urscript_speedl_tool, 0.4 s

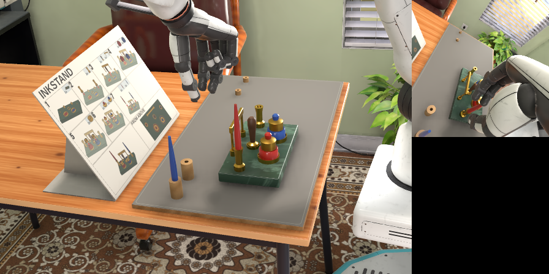R -53 510 1097, 1 100 -2, 53 2 85, 27, tips 21 42 177, 34 90 179, 9 90 178, -14 57 94, -30 56 85. Camera 1513, -4 50 87, 100 8 0

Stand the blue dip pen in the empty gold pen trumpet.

speedl(in_tool([0.104, -0.130, 0.073, -0.04, 0.02, -0.28]), a=5)
rq_move(206)
set_thumb([0.000, 0.000, 0.000])
set_index([0.000, 0.000, 0.000])
set_middle([0.000, 0.000, 0.000])
set_ring([0.000, 0.000, 0.000])
set_little([0.000, 0.000, 0.000])
